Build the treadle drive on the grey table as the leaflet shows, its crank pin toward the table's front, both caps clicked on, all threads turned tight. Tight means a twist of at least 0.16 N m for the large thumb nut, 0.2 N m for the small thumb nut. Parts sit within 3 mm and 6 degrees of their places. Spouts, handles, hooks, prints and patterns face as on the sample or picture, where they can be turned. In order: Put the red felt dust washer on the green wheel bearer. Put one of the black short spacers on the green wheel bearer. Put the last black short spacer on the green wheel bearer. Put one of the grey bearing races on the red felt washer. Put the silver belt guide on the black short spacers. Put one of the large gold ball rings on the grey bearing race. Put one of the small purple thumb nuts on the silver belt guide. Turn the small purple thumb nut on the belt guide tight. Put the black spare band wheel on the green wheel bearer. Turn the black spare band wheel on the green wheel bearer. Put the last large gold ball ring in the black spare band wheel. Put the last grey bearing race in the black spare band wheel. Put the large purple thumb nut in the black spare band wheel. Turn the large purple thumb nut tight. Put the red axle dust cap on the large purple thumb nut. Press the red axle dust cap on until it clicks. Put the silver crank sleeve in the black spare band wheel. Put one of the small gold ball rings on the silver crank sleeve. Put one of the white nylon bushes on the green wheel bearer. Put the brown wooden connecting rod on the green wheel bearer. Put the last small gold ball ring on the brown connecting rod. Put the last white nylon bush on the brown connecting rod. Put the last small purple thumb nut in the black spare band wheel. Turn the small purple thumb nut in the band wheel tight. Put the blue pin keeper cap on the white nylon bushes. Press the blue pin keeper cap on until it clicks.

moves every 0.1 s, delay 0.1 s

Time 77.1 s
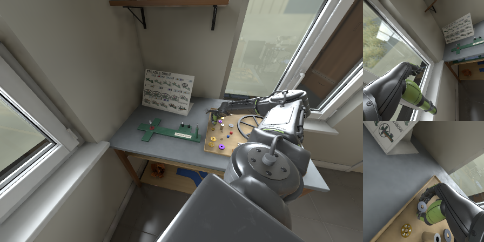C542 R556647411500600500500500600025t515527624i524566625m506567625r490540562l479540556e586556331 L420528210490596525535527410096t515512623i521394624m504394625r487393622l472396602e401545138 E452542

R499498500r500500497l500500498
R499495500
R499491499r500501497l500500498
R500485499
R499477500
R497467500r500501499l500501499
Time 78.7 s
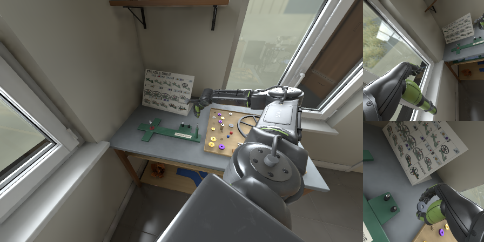C542 R520626407500600500481500598025t515527624i524566625m506567625r490543556l478542551e581555336 L420528210490596525535527410096t515512623i521394624m504394625r487393622l472396602e401545138 E452542

R445496494500491500500t500511498e470497520
R445496494500491500500e467495520
R445496494500492500500t500511497
R446497494500492500500
R445496494501492501500
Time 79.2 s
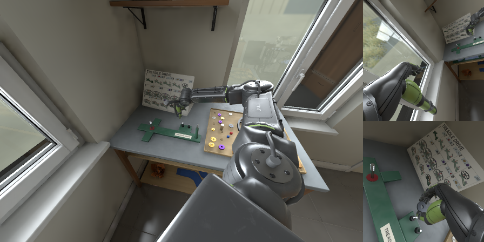C542 R487625403500600500464500593025t515527624i524566625m506567625r490543556l478542551e560555348 L420528210490596525535527410096t515512623i521394624m504394625r487393622l472396602e402546138 E452542

R446496494501492501500t501512497
R446496494500491500500i499494498e459497510
R451496494500492500500e460497508
R456495495501493500500e465499505
R468497496501495500500e473500502
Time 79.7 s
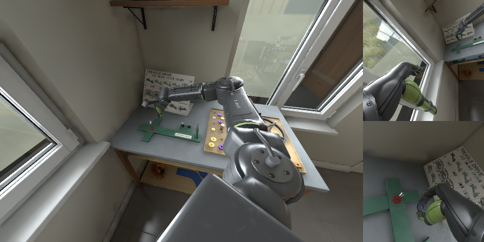C542 R458623400500600500450500586025t515527624i523566625m506567625r490543556l478542551e539554352 L420528210490596525535527410096t515512623i521394624m504394625r487393622l472396602e402546138 E452542

R478497497500497501500
R490498498
hold
hold
hold
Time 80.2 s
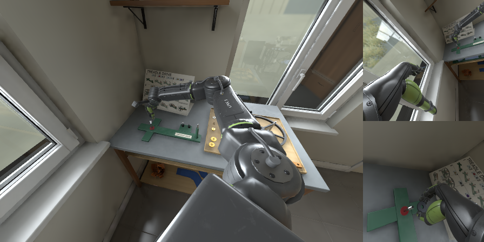C542 R450622399500600500446500584025t515527624i523566625m506567625r490543556l478542551e534554352 L420528210490596525535527410096t515512623i521394624m504394625r487393622l472396602e402545138 E452542

hold
R502499499
hold
hold
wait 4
R497502497500500499500
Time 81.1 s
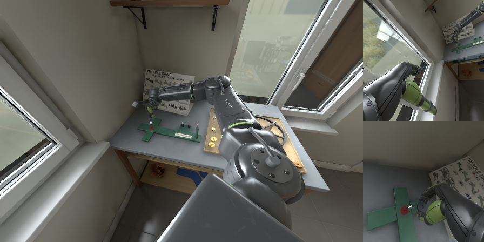C542 R450622399500600500446499584025t515527624i523566625m506567625r490543556l478542551e534554352 L420528210490596525535527410096t515512623i521394624m504394625r487393622l472396602e402545138 E452542

R493505493500499498500
R492507491501499498500
R493507493501500498500
R496508496
R500507499
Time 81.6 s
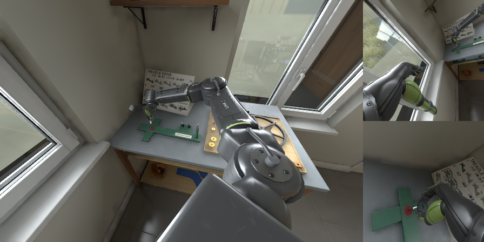C542 R447626396503600501446501584025t515527624i523566625m506567625r490543556l478542551e529556352 L420528210490596525535527410096t515512623i521394624m504394625r487393622l472396602e402545138 E452542

R501504500
R500501501
R501500501
R502499501
R503499500
